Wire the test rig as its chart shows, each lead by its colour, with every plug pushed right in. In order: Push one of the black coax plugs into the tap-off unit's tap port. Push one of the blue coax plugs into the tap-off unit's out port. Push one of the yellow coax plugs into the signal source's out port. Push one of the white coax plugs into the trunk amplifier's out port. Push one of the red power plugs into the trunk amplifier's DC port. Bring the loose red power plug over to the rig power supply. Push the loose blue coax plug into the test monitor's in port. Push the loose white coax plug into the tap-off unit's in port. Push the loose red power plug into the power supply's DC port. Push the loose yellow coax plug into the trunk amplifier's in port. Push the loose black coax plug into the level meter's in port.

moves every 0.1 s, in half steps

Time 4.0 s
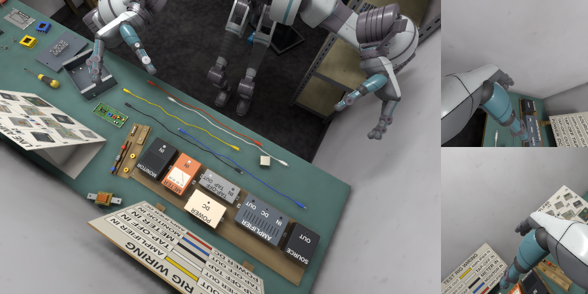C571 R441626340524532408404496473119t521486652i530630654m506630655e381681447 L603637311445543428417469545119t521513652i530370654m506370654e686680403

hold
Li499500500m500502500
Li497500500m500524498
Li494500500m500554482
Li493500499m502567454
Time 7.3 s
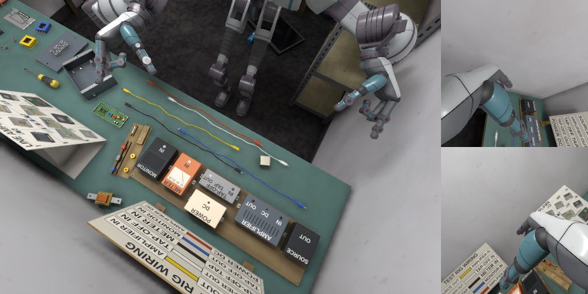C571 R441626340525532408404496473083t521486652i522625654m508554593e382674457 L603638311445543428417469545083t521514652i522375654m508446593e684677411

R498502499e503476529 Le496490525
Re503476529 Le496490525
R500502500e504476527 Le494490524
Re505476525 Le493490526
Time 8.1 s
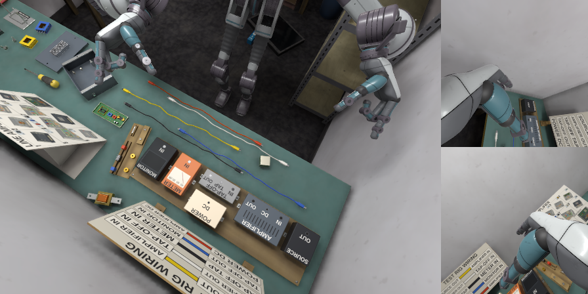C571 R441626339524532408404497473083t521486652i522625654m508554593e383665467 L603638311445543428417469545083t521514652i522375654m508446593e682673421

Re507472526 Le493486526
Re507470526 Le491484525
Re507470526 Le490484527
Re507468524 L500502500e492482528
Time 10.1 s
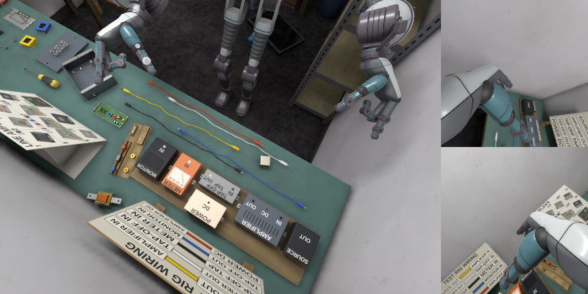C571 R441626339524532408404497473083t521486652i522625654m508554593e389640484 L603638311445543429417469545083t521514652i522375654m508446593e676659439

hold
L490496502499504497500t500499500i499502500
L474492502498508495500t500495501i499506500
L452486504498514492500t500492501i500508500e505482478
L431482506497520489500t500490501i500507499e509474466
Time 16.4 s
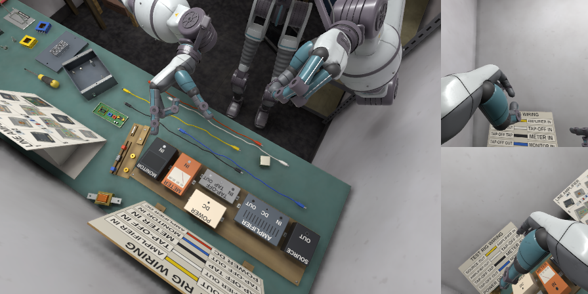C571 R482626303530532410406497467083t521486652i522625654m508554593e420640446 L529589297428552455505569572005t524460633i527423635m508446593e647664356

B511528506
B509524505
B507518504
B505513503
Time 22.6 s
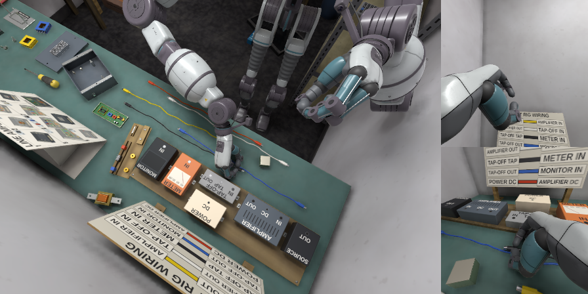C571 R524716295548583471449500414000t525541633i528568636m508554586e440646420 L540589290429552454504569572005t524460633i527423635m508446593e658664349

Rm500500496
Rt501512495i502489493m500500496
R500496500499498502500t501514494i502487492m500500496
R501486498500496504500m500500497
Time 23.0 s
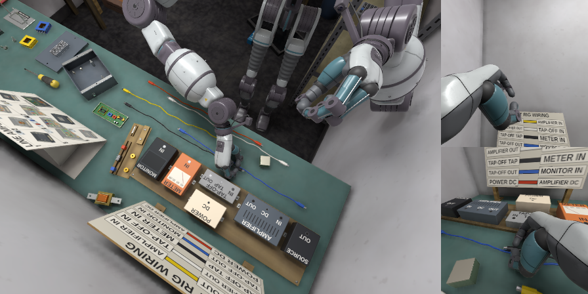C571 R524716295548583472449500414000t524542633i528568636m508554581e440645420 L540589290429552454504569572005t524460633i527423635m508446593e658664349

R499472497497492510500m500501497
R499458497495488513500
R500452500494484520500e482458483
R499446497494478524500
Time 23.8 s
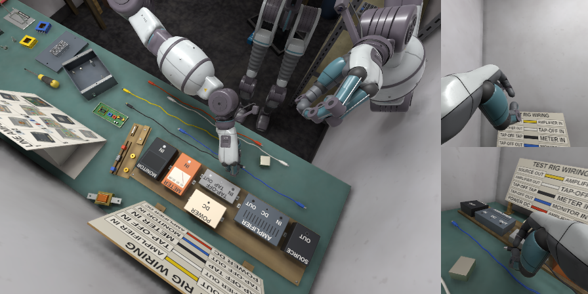C571 R523698294527593474478480405000t524542634i527568636m509555579e434631414 L540589289429552454504569572005t524460633i527423635m508446593e658664349

R497454496493474530500e486446479
R497456496493474530500e486444479
R498458495491472529500e487446482
R496468495494472528500
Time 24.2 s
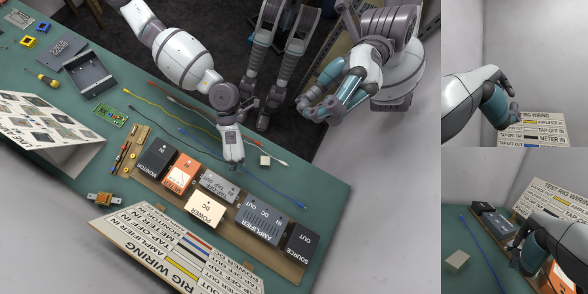C571 R522690293513595472501472404000t524542634i527568636m508555579e431620410 L540589290429552454504569572005t524460633i527423635m508446593e658664349

R494474494494474528500
R496480495493474530500
R496488495493474530500
R494492494491474529500
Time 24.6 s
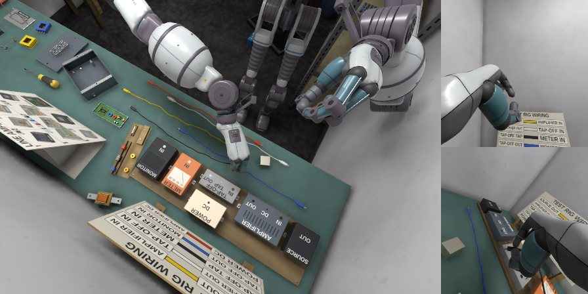C571 R520686292498595468525469408000t524542634i527568636m508555579e430612407 L540589290429552453504569572005t524460633i527423635m508446593e658664349

R494494494492474528500
R496496495494474528500e500462484
R496494495493474530500
R494494494493474530500
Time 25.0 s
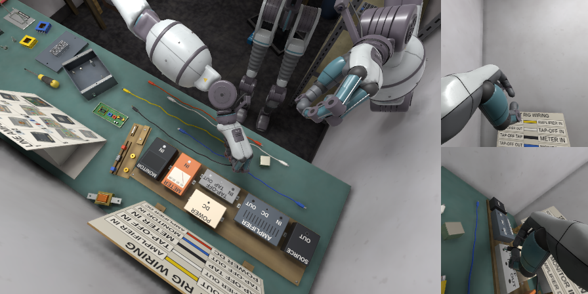C571 R518685290485591461548472417000t524542634i527568636m508555579e430606404 L540589290429552453504569572005t524460633i527423635m508446593e658664349

R493496496494474528500
R493494496494474528500
R493494496493474530500
R493496496493474530500e504460484
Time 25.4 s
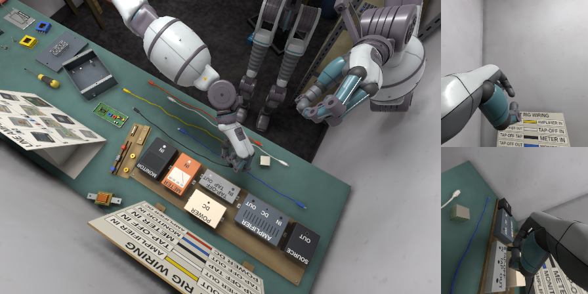C571 R517684289476585453565478427000t524542634i527568636m509555579e430599402 L540589290429552453504569572005t524460633i527423635m508446593e658664349

R493496496493474530500e504460484
R492496494492474528500e504460484
R490502490494474528500e507466483
R485506485493474530500e509468482
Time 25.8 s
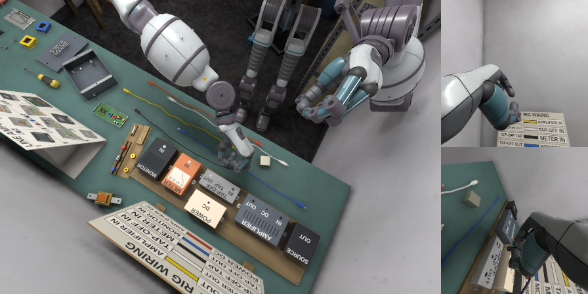C571 R514683287468575442582491444000t524542634i527568636m508555579e431592399 L540589290429552453504569572005t524460633i527423635m508446593e658665349

R484510480493474530500e512472482
R482518479494474528500e513476480
R480520478493476526500e513482480
R484516480495480522500
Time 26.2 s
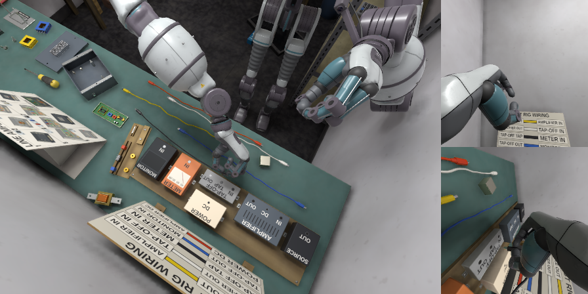C571 R511686283466566433591504458000t524542634i527568636m509555579e434587395 L540589290429552453504569572005t524460633i527423635m508446593e658664349

R486512484496486516500
R490508488496490512500
R496506495499496506500
hold
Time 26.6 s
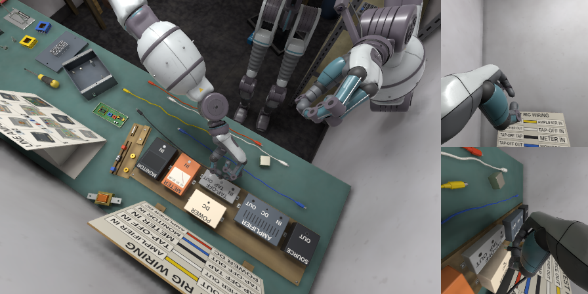C571 R508688280465562429593511465000t524542634i527568636m508555579e435586393 L540589290429552454504569572005t524460633i527423635m508446593e658664349

hold
hold
hold
R500506500508500498500
R502514501516502495500
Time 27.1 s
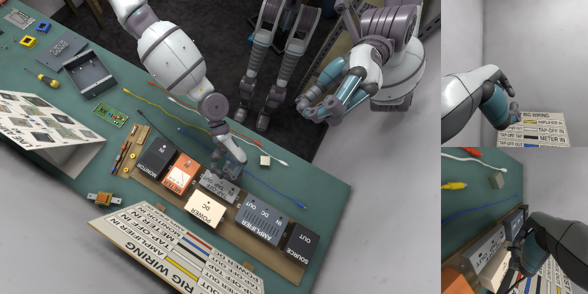C571 R509688281466563430593511465000t524542634i527568636m508555579e436585392 L540589290429552454504569572005t524460633i527423635m508446593e658664349

R503520499527502492500
R503530499534504491500
R503528495534504491500
R502528492529504493500
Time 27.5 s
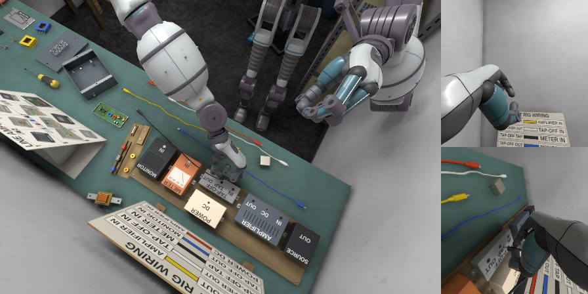C571 R509693281468576443593513465000t524542634i527568636m508555579e445572382 L540589290429552453504569572005t524460633i527423635m508446593e658664349

R500520491519502494500
R500512491
hold
R498502499
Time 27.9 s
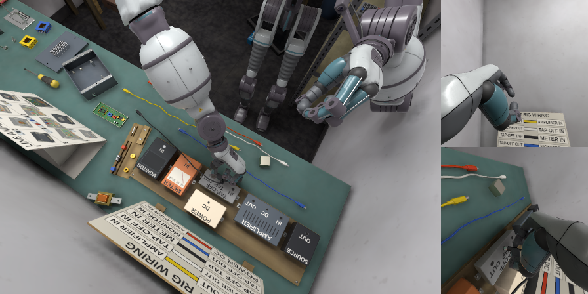C571 R509697280470583452593514466000t524542634i527568636m508555579e452567376 L540589289429552454504569572005t524460633i527423635m508446593e658664349

R500500500
hold
hold
R502504501
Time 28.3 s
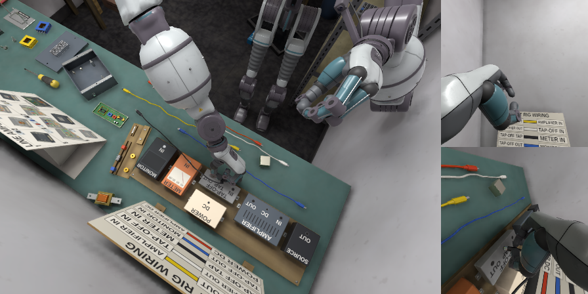C571 R509697280470583452593514466000t524542634i527568636m508555579e452567376 L540589290429552454504569572005t524460633i527423635m508446593e658664349

R500508500
R500512496
R501510489
R504508488
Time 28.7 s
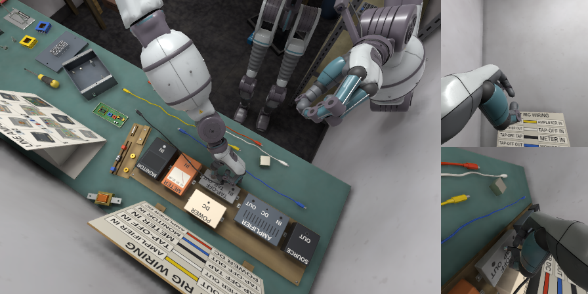C571 R510699279470583452593514466000t524542634i527568636m508555579e453569375 L540589290429552454504569572005t524460633i527423635m508446593e658664349

R503506490497500501500
R501506494496500500500
R499506497492500498500
R500504500486500497500
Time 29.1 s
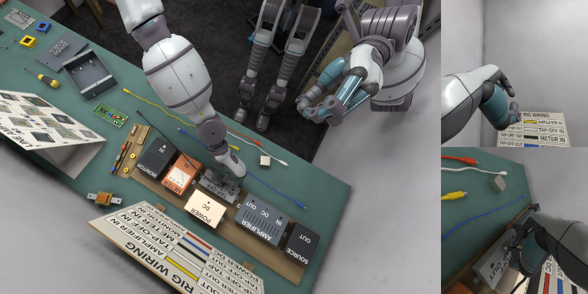C571 R510700277470581450593512465000t524542634i527568636m509555579e451573376 L540589289429552454504569572005t524460633i527423635m508446593e658664349

R499508502480500496500
R500508504475500496500
R499508506473500495500
R498508508473500495500
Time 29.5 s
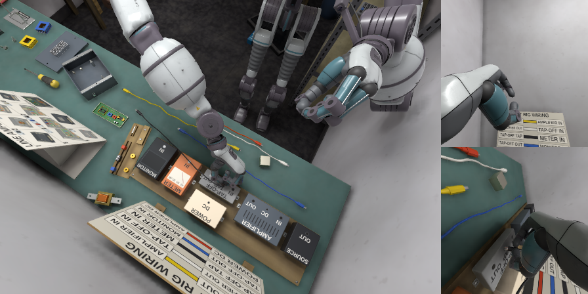C571 R510701277472574438593505464000t522542633i527568637m508555579e440592388 L540589290429552454504569572005t524460633i527423635m508446593e658664349

R497508510473500495500
R499510511473500495500
R500508509475500496500
R500506509480500496500
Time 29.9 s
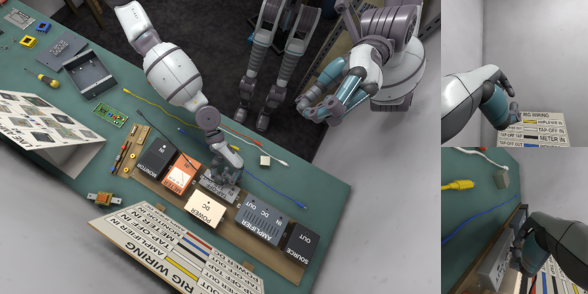C571 R510701278474564427593496463000t522542633i527568637m508555579e434613403 L540589290429552454504569572005t524460633i527423635m508446593e658664349

R499504506483500498500
R500504504502500501500
R501502503519500503500e504430454
R499496497519500503500
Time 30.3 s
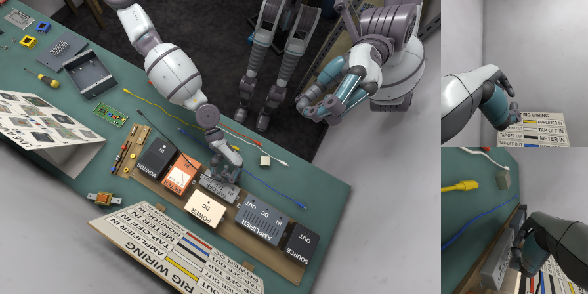C571 R510701279474563427593496463000t522542634i527568637m508555579e433614404 L540589290429552453504570572005t524460633i527423635m508446593e658664349

R500502500511500501500e503466477
R499504502504500500500t504513494i502488493m500501500
Rt504509496i502492495m500501499
Rt504510496i502491495
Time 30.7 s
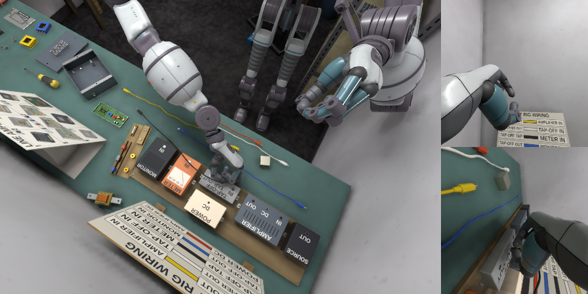C571 R509702279474567430593498463000t522542634i527568637m508556579e434610401 L540589290429552454504569572005t524460633i527423635m508446593e658664349

Rt503507497i501493496
Rt503508497
R501500498i501493496
R503496495
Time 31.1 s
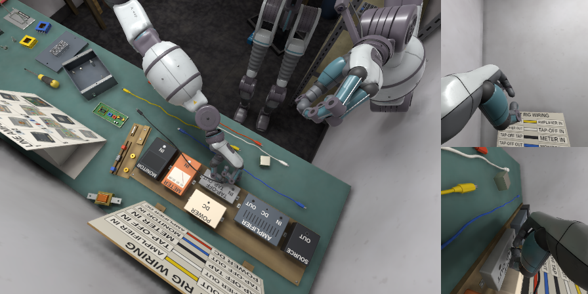C571 R509702279474567430593498463000t523541634i527568636m508556578e434609401 L540589290429552454504569572005t524460633i527423635m508446593e658664349

R504496493t503508497
R498498492
R495504497m500500501
R495504502
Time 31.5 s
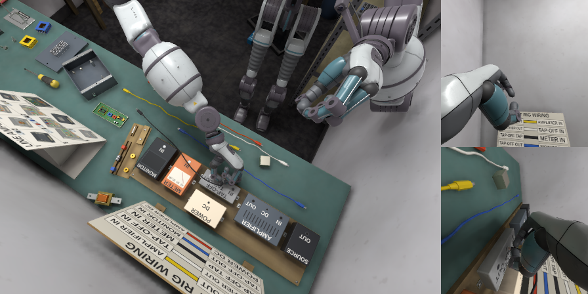C571 R509701278474567430593498463000t524541634i527568636m508556578e434609400 L540589290429552454504569572005t524460633i527423635m508446593e658664349

R498504508
R503502511
R504504509
R502504501t501509496i501492496
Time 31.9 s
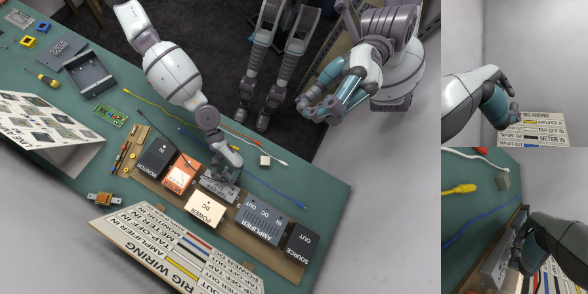C571 R510702280474567430593498463000t524541634i527568636m508556579e433610401 L540589290429552454504569572005t524460633i527423635m508446593e658664349

Rt502510495i502491495
Ri501492496
Rt501508496i501493496
hold
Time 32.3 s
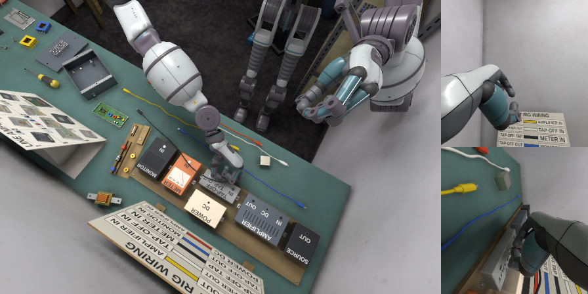C571 R510702279474567430593498463000t524541634i527568636m508556579e434610401 L540589289429552454504569572005t524460633i527423635m508446593e658664349

hold
R502500496511500501500
R502498492523500503500
R503496486529500504500
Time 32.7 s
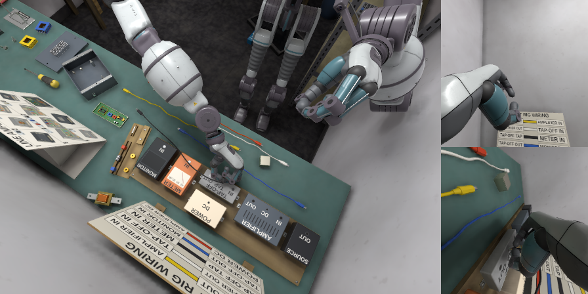C571 R510702279473571435593501463000t524541634i527568636m508556579e436602395 L540589290429552453504569572005t524460633i527423635m508446593e658664349

R502502488529500504500t502510495i502492495
R500504491520500504500t502511495i502490495
R498502492t502512494i502489494
R498504499494500499500t502511495i502490495
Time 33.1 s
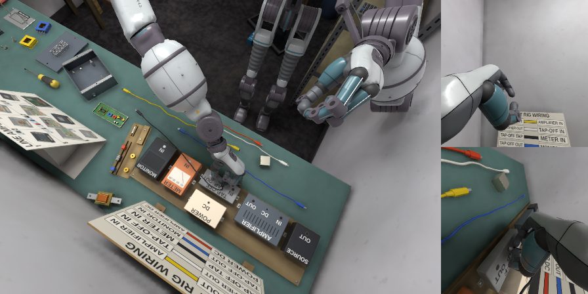C571 R510703278471578445593509464000t524541634i527568637m508556579e443586383 L540589289429552454504569572005t524460633i527423635m508446593e658664349

R500502500481500497500t502510495i502492495m500500499
R499506506473500495500t501508496i501493496
R499502506469500495500t502510495i501492495e460632588
R497504510471500496500t502511495i501491495
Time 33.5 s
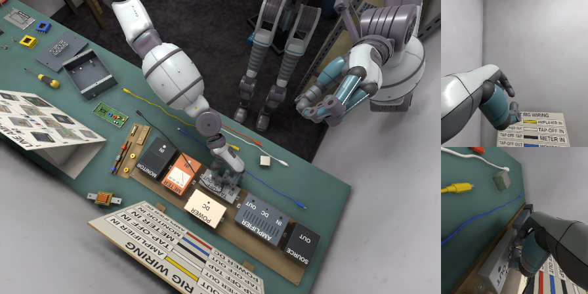C571 R510703278474570434593500463000t523542634i527568637m508556578e436605396 L540589290429552454504569572005t524460633i527423635m508446593e658664349

R495502509477500497500t502512494i502489494m500500501
R497502505491500500500t502513493i502488493
R496502503505500503500t503515493i503487492
R498500499508500502500
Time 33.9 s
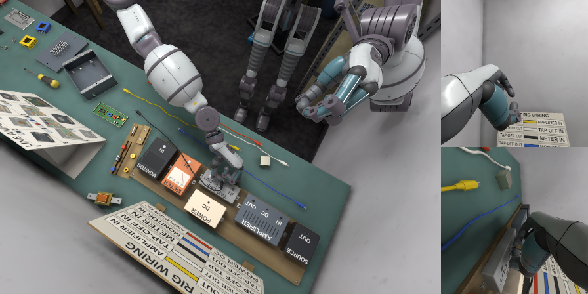C571 R510703279474565429593497463000t523542634i528568637m508556579e434613402 L540589290429552453504569572005t524460633i527423635m508446593e658664349

Rt503513494i502488493
Rt502511494i498489493
Rt502509495i497490493m500500499
R500498500t502506497i499493495
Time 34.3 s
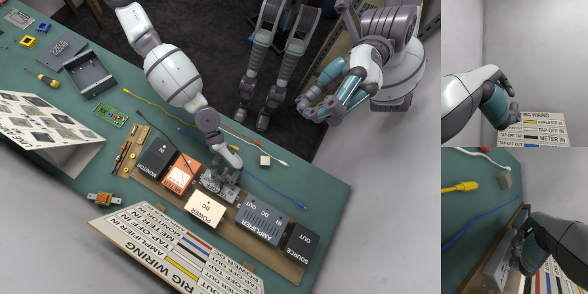C571 R509703279474567430593498463000t524542634i527568637m508556579e434611401 L540589290429552454504569572005t524460633i527423635m508446593e658664349

hold
hold
hold
R500492500501502498500
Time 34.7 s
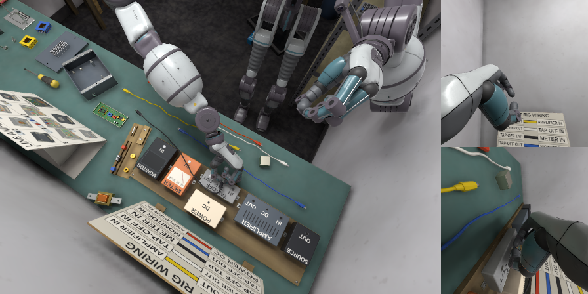C571 R510703279474567430593498463000t524541634i527568637m508556578e434611401 L540589289429552454504569572005t524460633i527423635m508446593e658664349

R500484500i501494497
R502472501501506494500e496480500
R504470505503512490500t501507497
R509466509506518485500m500500501
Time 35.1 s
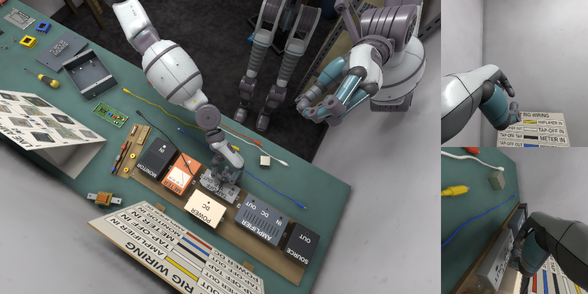C571 R510699279473569432591495459000t524542634i527568637m508556578e433608401 L540589290429552454504569572005t524460633i527423635m508446593e658664349

R515472515508522481500i501495497
R518478517508526477500t501506497
R521486520507528474500
R522492523507528474500
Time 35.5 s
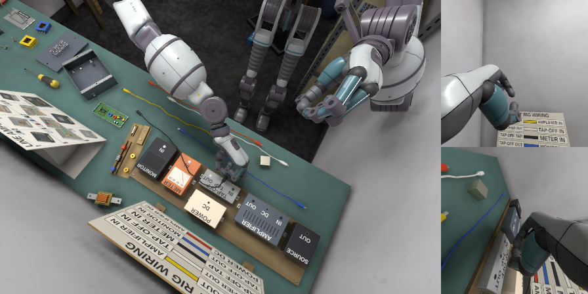C571 R513694283474576441581484443000t524542634i527568637m508556579e432611404 L540589290429552454504569572005t524460633i527423635m508446593e658664349

R522492523507530474500t501507497i501494497
R522490523509530475500
R522492523509530475500t501506497i501495497
R521490520507528474500e503528511
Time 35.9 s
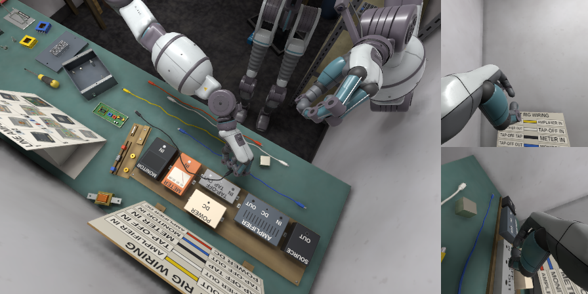C571 R518693288477584452563476427000t524542634i527568637m508556579e433619407 L540589290429552454504569572005t524460633i527423635m508446593e658664349

R522492523507530474500i501494497
R518492521509530475500
R520494522509530475500
R517496516507530474500t501506497i501495497
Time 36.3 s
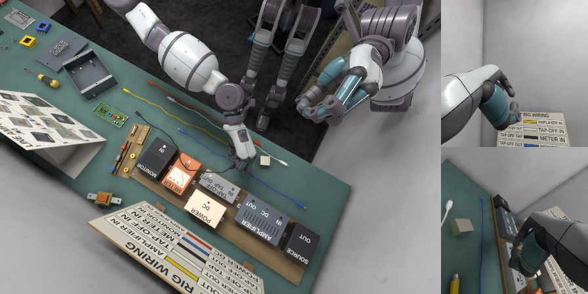C571 R522691293483591461541471414000t524542634i527568637m508556579e434625409 L540589290429552454504569572005t524460633i527423635m508446593e658664349

R516502513507528474500i501494497
R509510505509528475500i501495497e512528502
R503516499509530475500e513526500
R501520494509530475500
